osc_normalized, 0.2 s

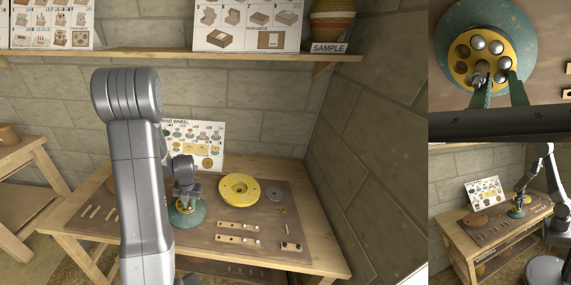R 389 -214 86, 0 0 -100, -66 -76 0, 23. Base. Camera -93 -47 730, 72 -44 -54, -52 -85 0

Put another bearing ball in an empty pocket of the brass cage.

[0.000, 0.000, 0.155, 0.003, 0.001, -0.013, 0.57, 0.000, 0.000, 0.000]
